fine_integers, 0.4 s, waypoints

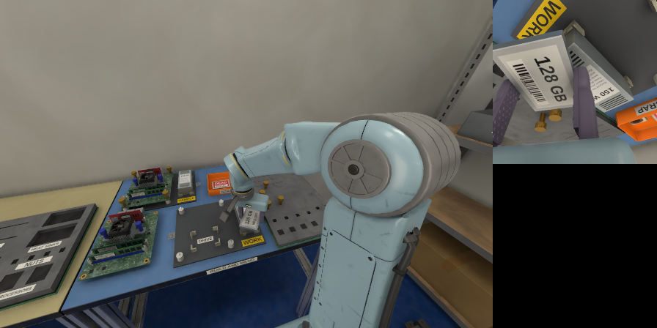R 419 58 78, 0 -1 -100, 52 85 -1, 56. Camera 26 160 527, 82 -23 -53, -28 -96 0
41868,5811,7787,8534,30189,-131,5581

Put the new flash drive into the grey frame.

43759,12814,7406,16381,26773,-50,4952
